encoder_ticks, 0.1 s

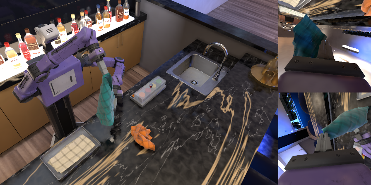R joints 148 -12 85 41 57 123 100, 504 66 547, 71 -11 -70, -70 0 -71, 2. L joints 37 63 146 129 63 38 172, 526 107 225, 62 -74 -25, 77 63 4, 2. Torso joints 803. Base. Camera 1121 -455 1261, -40 55 -73, 75 65 8
3727,1916,3014,2518,2693,3450,3185,2,2472,2763,3715,3510,2769,2479,4005,2,803,0,0,2048

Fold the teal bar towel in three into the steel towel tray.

3730,1923,3013,2528,2698,3453,3162,1,2478,2776,3718,3517,2776,2490,3999,0,803,0,0,2048
